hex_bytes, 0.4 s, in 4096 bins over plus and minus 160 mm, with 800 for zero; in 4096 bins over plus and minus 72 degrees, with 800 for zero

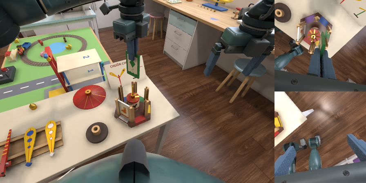R 271 246 314, -1 100 0, 100 1 2, 110. L -15 244 396, -1 100 -2, 60 2 80, 4. Base. Camera 1260, 0 73 68, 100 0 0

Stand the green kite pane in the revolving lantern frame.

80080080080080080000077D941AB17F67FC7BEFFF800800800
